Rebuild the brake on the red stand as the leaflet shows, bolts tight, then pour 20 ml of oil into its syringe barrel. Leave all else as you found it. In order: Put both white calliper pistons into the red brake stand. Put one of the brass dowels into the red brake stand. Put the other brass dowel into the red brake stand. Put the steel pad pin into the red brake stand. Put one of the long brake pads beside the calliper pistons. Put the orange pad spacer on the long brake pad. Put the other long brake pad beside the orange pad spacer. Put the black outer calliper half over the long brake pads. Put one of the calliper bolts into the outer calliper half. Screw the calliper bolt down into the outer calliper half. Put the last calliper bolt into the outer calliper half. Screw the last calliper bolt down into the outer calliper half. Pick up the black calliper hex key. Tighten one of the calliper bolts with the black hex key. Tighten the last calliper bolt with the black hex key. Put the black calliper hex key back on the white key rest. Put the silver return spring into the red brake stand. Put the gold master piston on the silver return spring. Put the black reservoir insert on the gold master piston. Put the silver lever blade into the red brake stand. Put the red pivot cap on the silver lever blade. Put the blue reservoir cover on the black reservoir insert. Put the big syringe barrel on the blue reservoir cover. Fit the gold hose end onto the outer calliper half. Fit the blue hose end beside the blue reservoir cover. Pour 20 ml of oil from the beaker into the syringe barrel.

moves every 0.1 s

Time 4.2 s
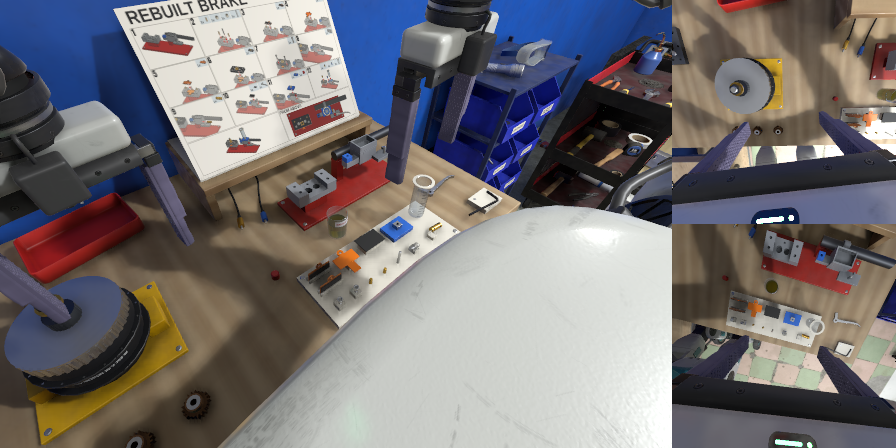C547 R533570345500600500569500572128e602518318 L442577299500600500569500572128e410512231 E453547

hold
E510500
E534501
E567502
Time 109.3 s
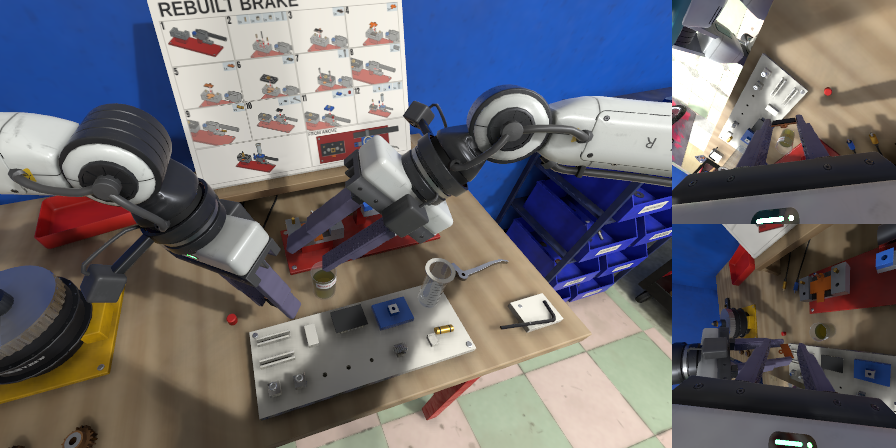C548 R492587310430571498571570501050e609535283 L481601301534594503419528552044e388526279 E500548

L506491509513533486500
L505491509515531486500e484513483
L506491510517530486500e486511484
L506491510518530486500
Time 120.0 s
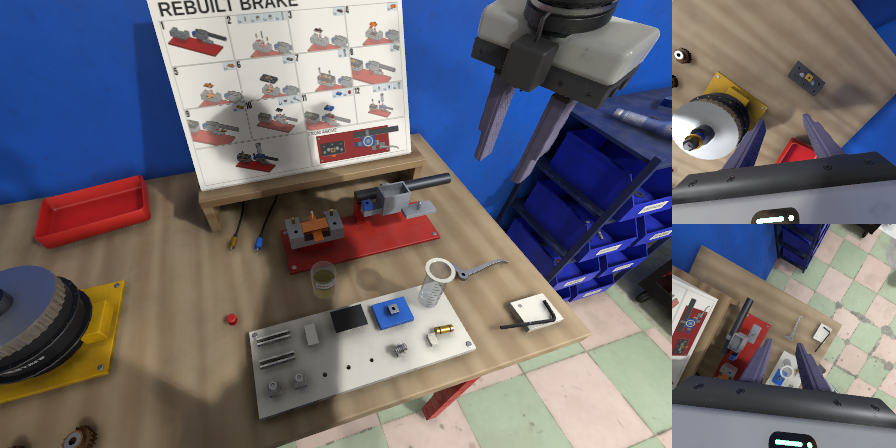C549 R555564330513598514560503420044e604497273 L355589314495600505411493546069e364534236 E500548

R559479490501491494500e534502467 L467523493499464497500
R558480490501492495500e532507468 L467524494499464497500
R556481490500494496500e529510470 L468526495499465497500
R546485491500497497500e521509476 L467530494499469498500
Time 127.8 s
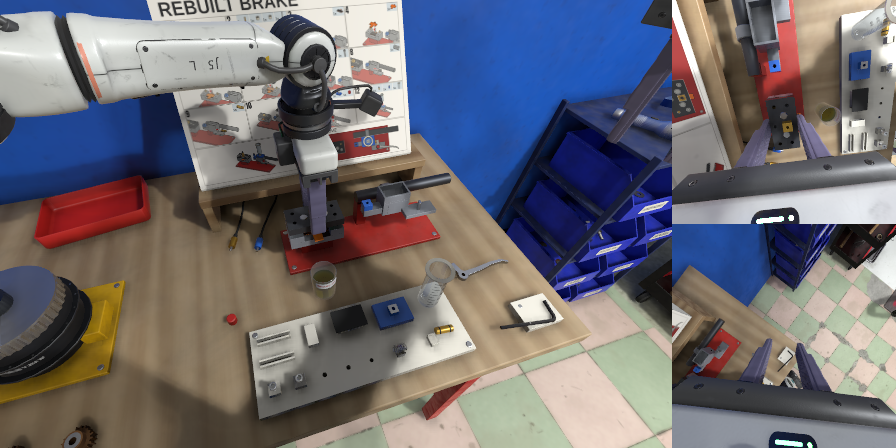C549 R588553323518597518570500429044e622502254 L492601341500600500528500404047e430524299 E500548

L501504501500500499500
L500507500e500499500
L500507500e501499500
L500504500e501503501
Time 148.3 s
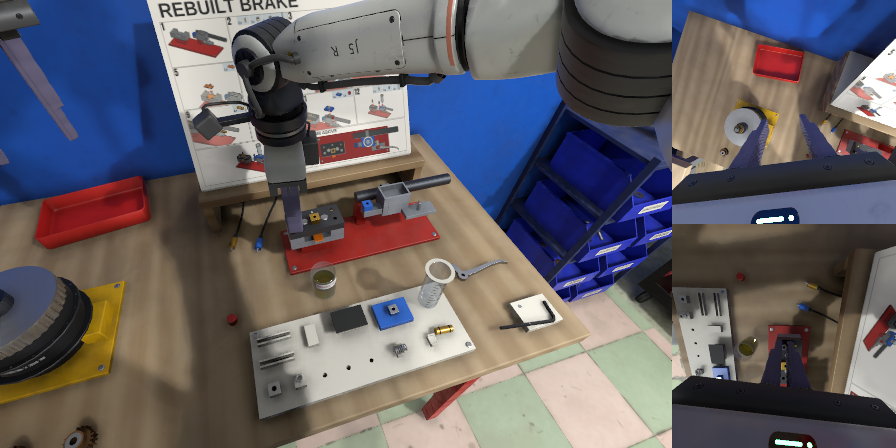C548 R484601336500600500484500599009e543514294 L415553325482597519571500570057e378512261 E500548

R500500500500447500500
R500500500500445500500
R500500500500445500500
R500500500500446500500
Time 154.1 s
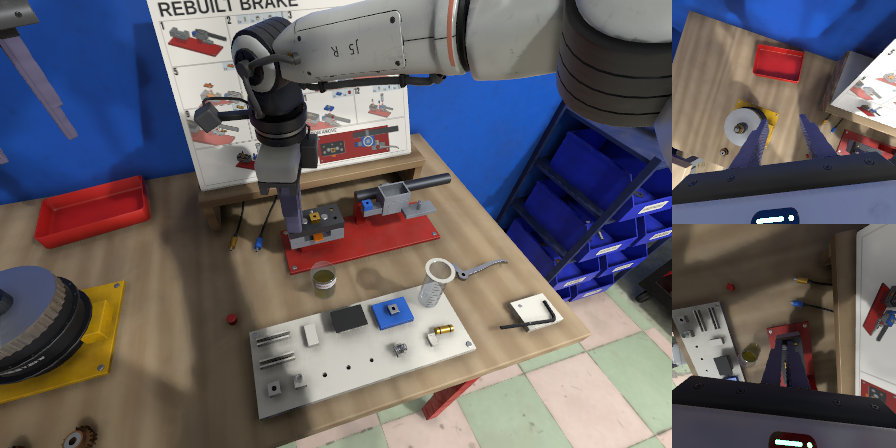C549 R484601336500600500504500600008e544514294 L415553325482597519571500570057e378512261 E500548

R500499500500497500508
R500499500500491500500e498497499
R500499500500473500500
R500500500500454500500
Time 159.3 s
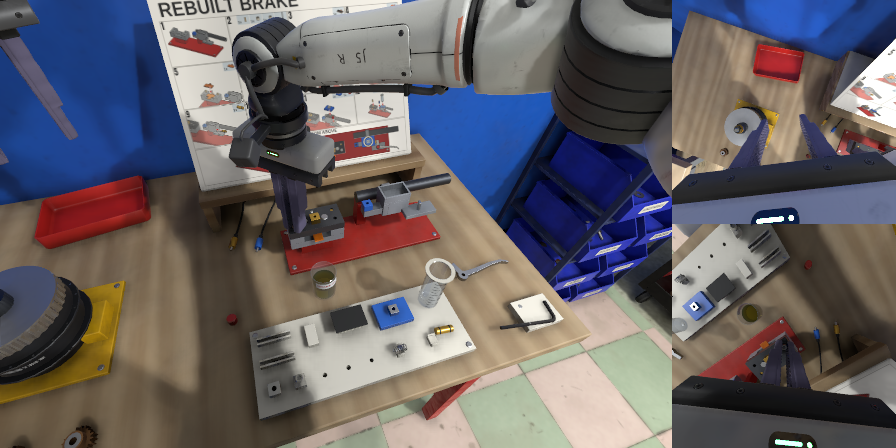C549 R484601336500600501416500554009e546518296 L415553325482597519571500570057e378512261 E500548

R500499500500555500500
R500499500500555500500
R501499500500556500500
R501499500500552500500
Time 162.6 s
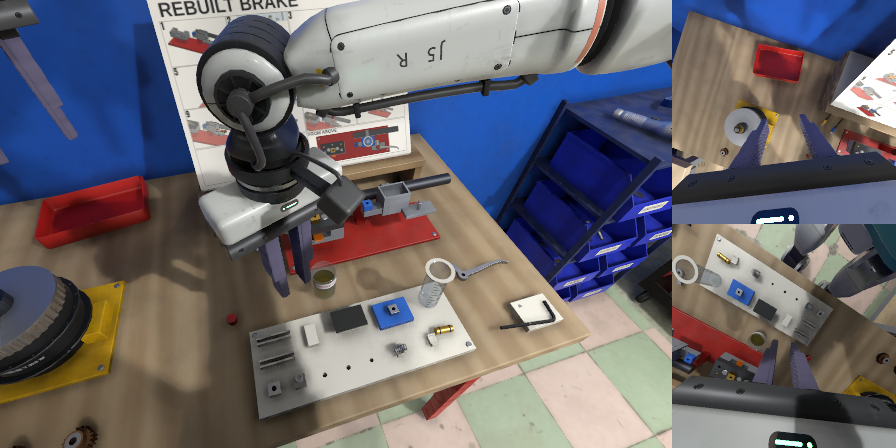C549 R487592302500600500426500433022e560510295 L415553325482597519571500570057e378512261 E500548

R501504483500462500500e502503501
R501504483500462500500e502505502
R502506483500462500500
R502506483499461500500
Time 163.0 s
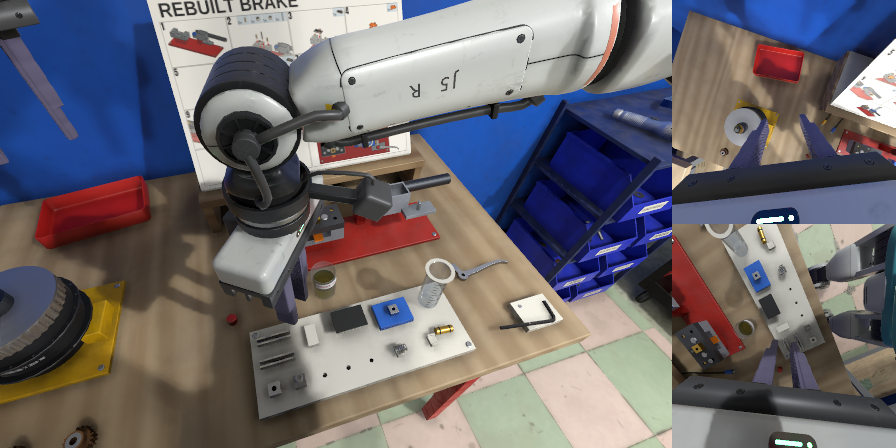C549 R487595294500600500476500403022e561513296 L415553325482597519572500570057e378512261 E500548

R501506483499461500500
R501507483500462500500
R501508484500462500500
R501509484500462500500
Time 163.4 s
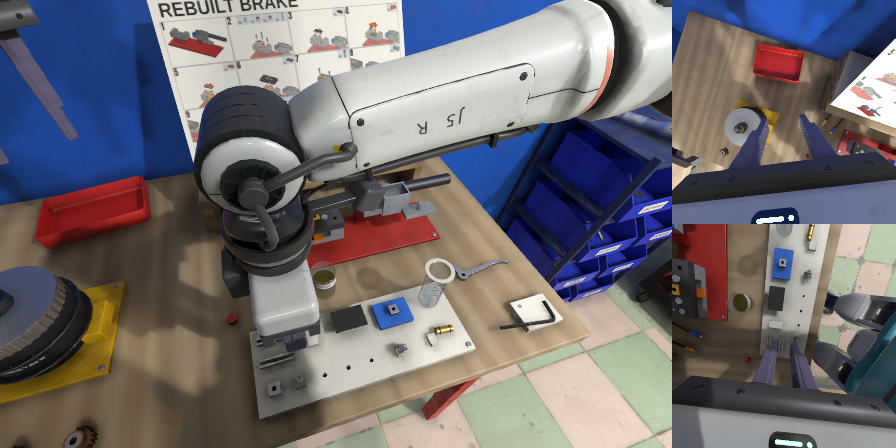C548 R488598287500600500534500406022e561517297 L415553325482597519571500570057e378512261 E500548

R502512483500463500500
R502515482500466500500
R501518485500476499500
R501518490500486500500
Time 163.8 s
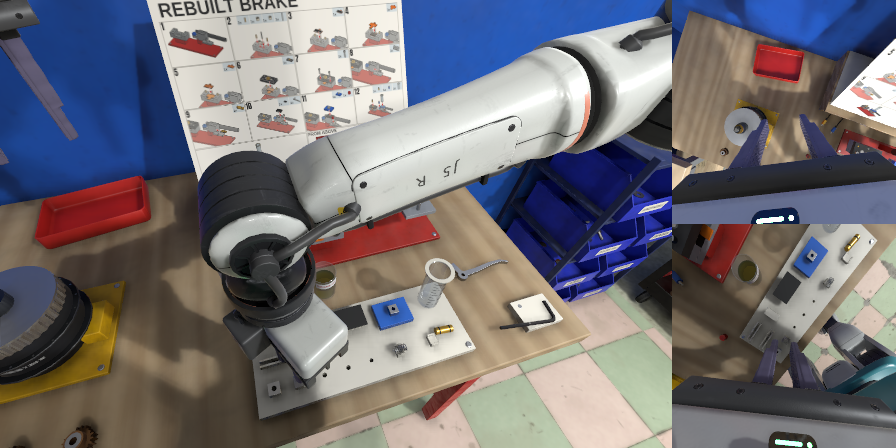C548 R488605280500600500570500429022e560521298 L415553325482597519571500570057e378512261 E500548

R500511495499494500500e497502500
Re500499500
R500500500
hold
R500501500
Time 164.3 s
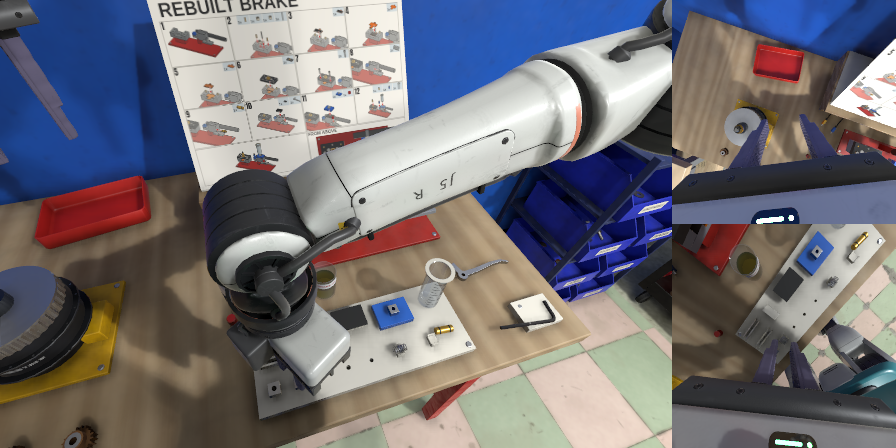C548 R489606280500600500572500431022e559522298 L415553325482597519572500570057e378512261 E500548

R500506500
R500511500501500500500
R500513500
R500513500
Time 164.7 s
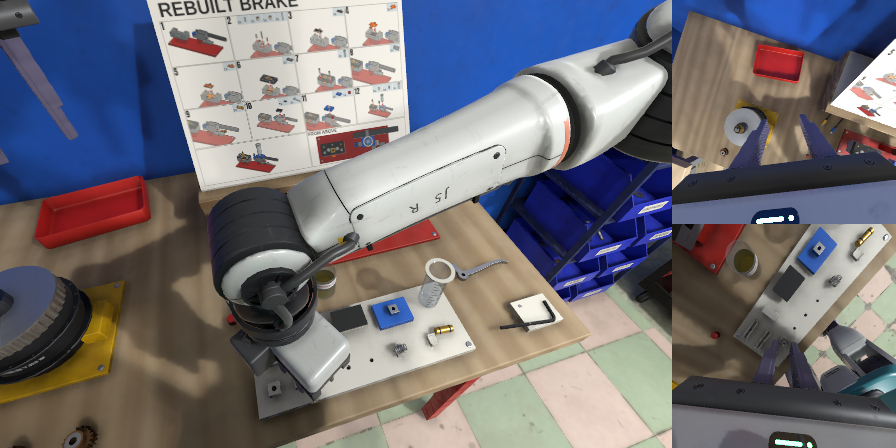C549 R489610280500600500572500431022e559524299 L415553325482597519571500570057e378512261 E500548

R500512500
R500510500
R500505500
hold
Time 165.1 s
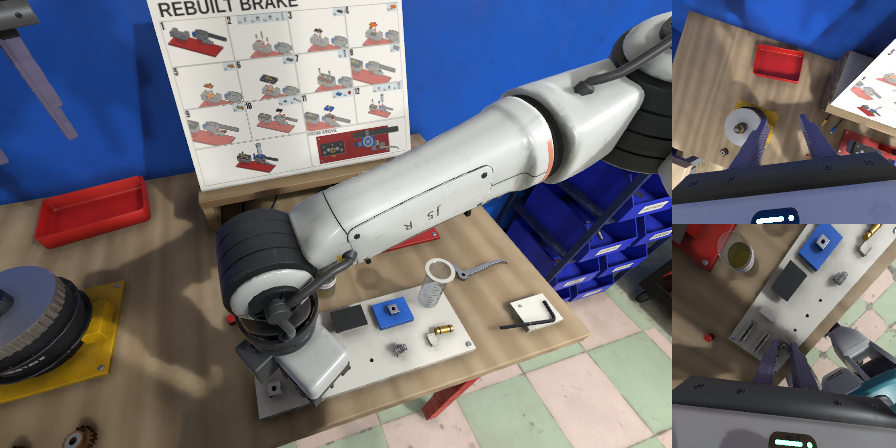C549 R489614279500600500572500431022e558526299 L415553325482597519571500570057e378512261 E500548

hold
R500500500500500500478
hold
hold
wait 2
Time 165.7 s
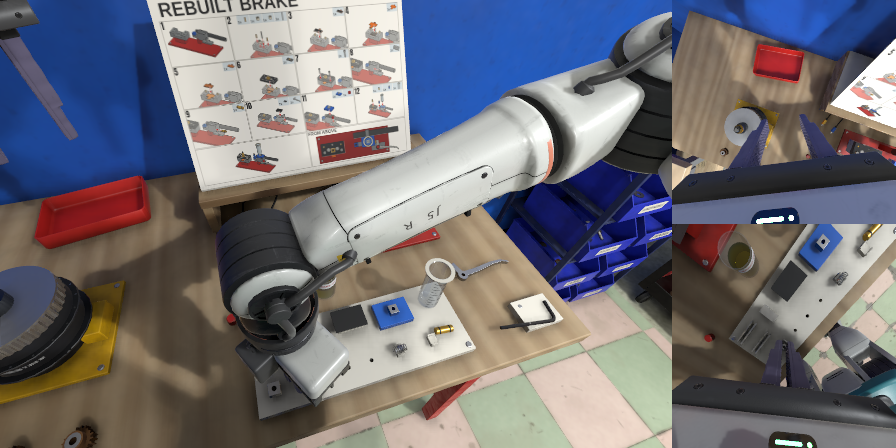C549 R489614280500600500572500431008e558526299 L415553325482597519571500570057e378512261 E500548

hold
R500499500
R500495500
R500490500
R500486500
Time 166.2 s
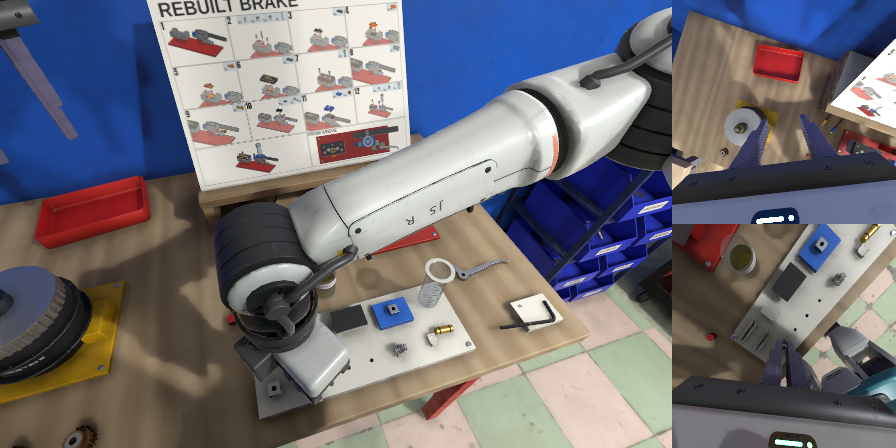C549 R489613280500600501572500431008e558525299 L415553325482597519571500570057e378512261 E500548

R500483501
R501478507500498500500
R503474515500495500500
R506471530500486500500
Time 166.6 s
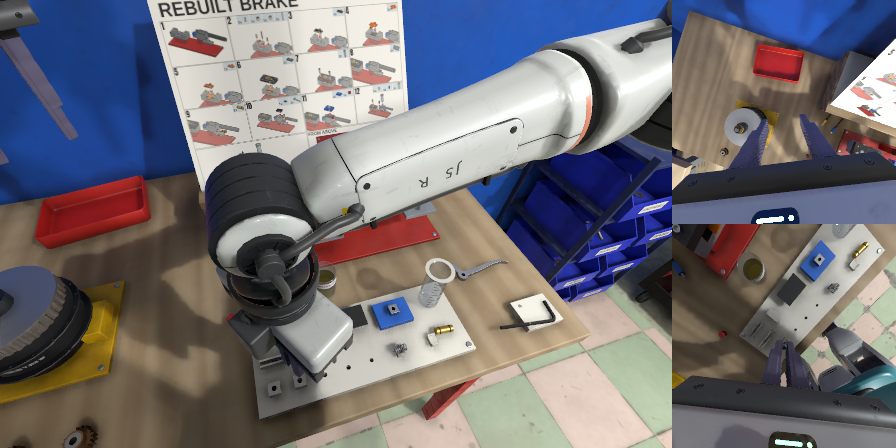C548 R489603283500600501575500434008e561521298 L415553325482597519571500570057e378512261 E500548

R508471542500478500500
R510474550500473500500
R510479553500471500500
R510483554500470499500
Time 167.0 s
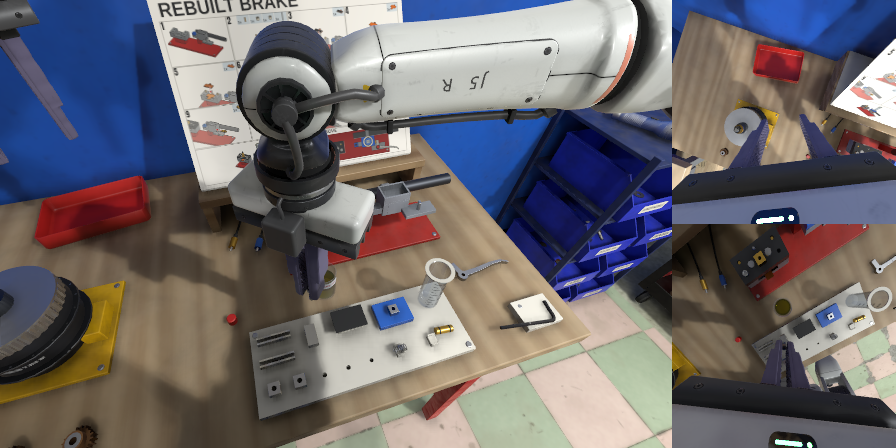C548 R493591303499600499594500466008e568520298 L415553325482597519572500570057e378512261 E500548

R510487555501470499500
R510491556501470500500
R511496556501470500500
R510503551501475500500
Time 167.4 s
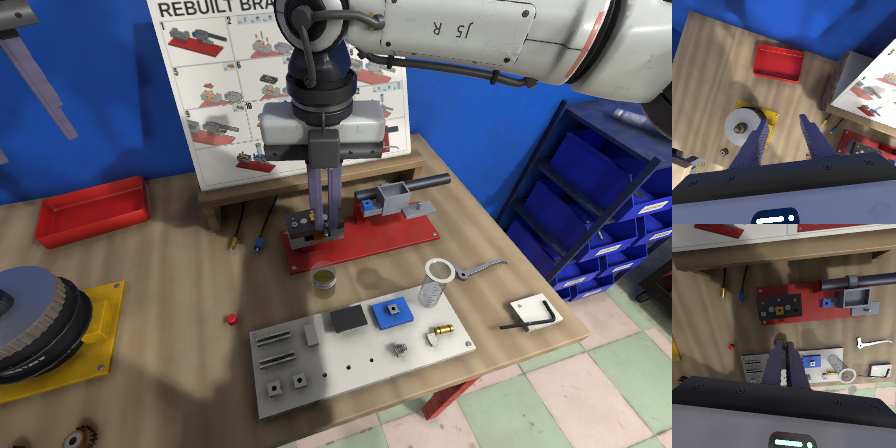C548 R497587325500600499600500505008e567523298 L415553325482597519571500570057e378512261 E500548

R508510543502482500500
R504514528502490500500
R502515514501495500500
R500510505
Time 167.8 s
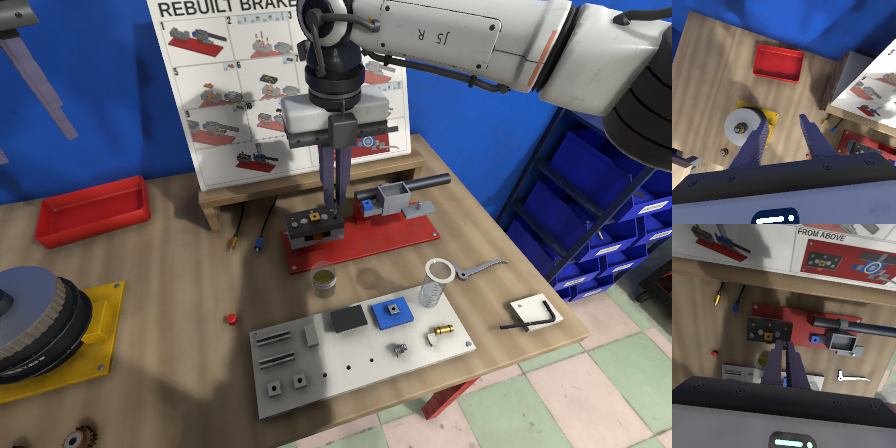C549 R501592341500600499596501528008e563527299 L415553325482597519571500570057e378512261 E500548

R500504501501500500500
R499501500
hold
hold
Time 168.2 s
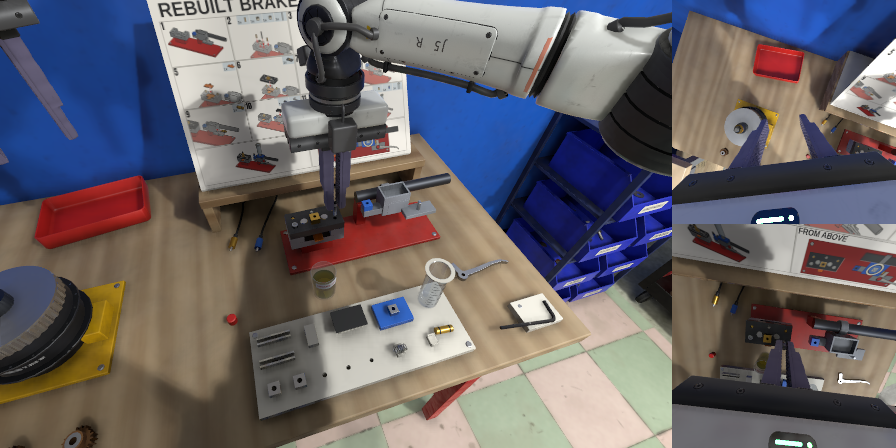C548 R501593341500600500596500528008e563527299 L415553325482597519571500570057e378512262 E500548

R500502499
R500504499500500499500
R500507500
R500508500
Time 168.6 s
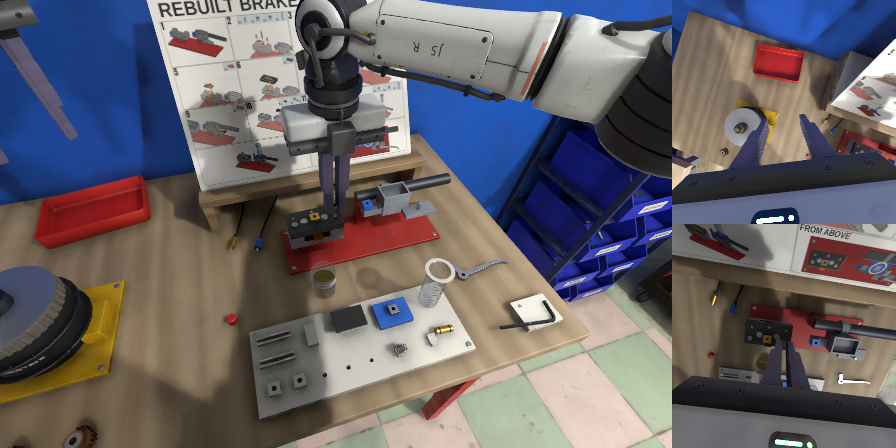C548 R501595341500600500596500528008e563528299 L415553325482597519571500570057e378512261 E500548

hold
hold
hold
R500503500
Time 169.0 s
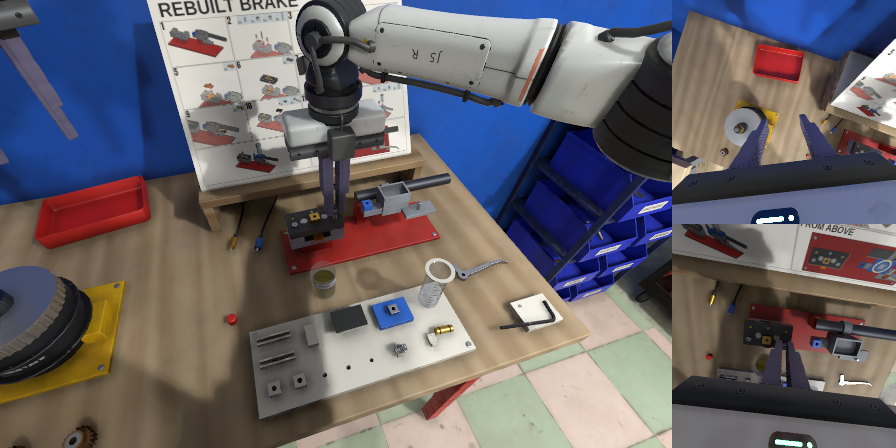C548 R501596341500600500596500528008e563528299 L415553325482597519571500570057e378512261 E500548

R501506500
R501508500
R500508500
R500508500500503500500
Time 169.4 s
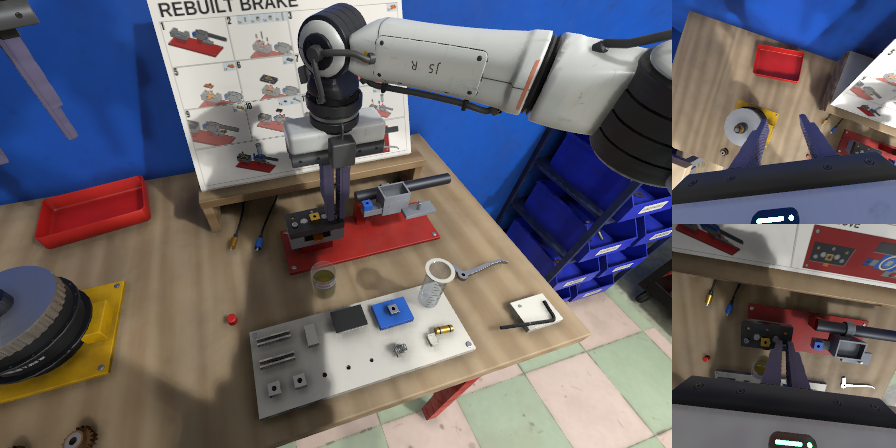C548 R501599341500600500596500527008e563530300 L415553325482597519571500570057e378512261 E500548

R500506500500509500500e499498500
R500503500500526500500
R500502500500544500500
R500501500500552500500
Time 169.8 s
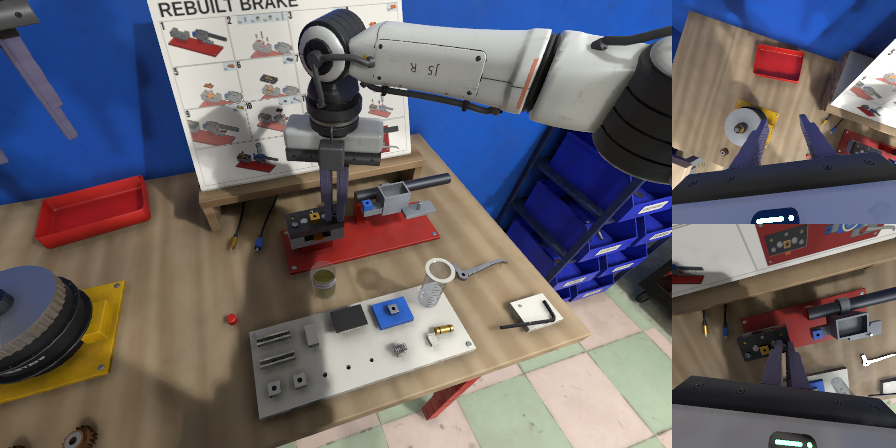C548 R501600341500600500599500490008e563529300 L415553325482597519571500570057e378512262 E500548

R500501500500554500500
R500501500500554501500
R500501500500554501500
R500501500500554500500
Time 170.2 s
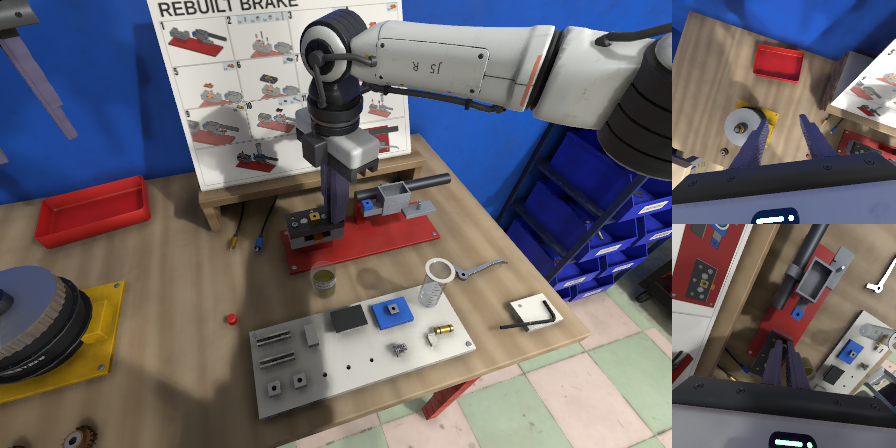C548 R501600341500600500552500415008e564528299 L415553325482597519571500570057e378512262 E500548

R500501500500554500500
R500501500500554500500
R500501500500554500500
R500501500500554500500
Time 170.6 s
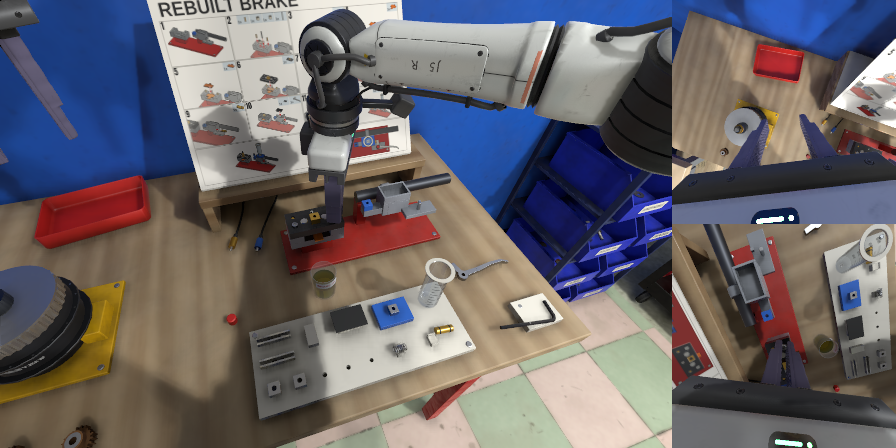C548 R501600341500600500474500404008e563527299 L415553325482597519571500570057e378512262 E500548

R500501500500554500500e499494499
R500501500500554500500
R500501500500554500500
R500501500500554500500
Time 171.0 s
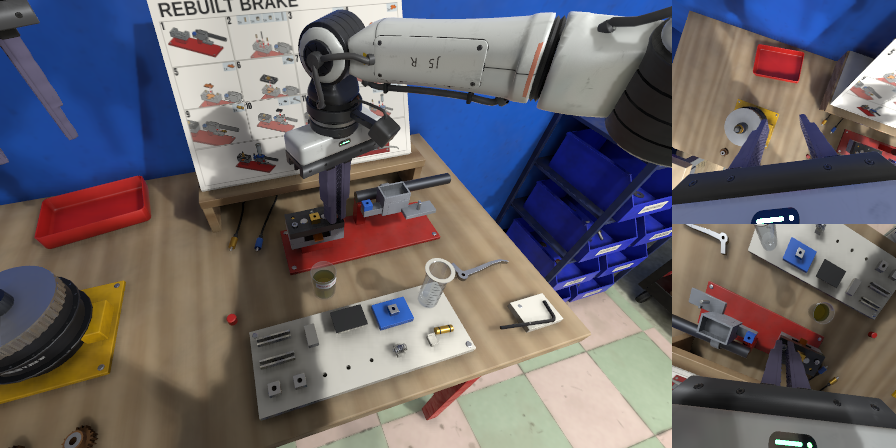C548 R501600341500600500412500453008e563525299 L415553325482597519571500570057e378512262 E500548

R500501500500554500500
R500501500500554500500
R500501500500554500500
R500501500500554500500
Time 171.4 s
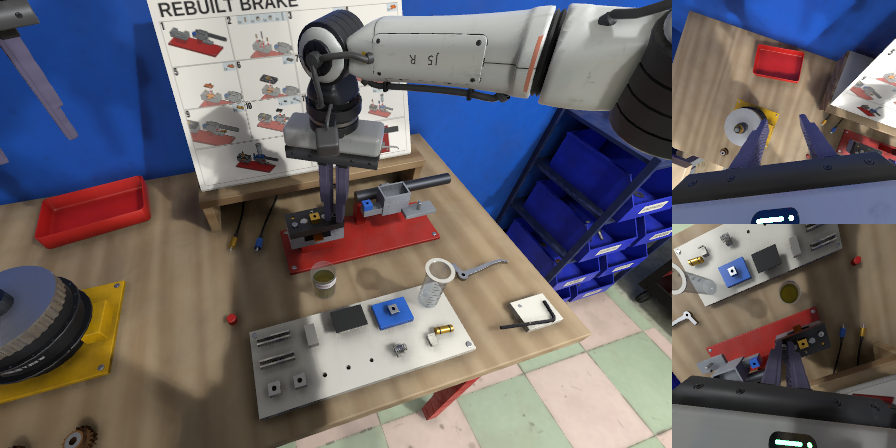C548 R501600341500600500403500523008e562523299 L415553325482597519571500570057e378512262 E500548

R500501500500554500500e498492498
R500501500500554500500
R500501500500554500500
R500501500500554500500
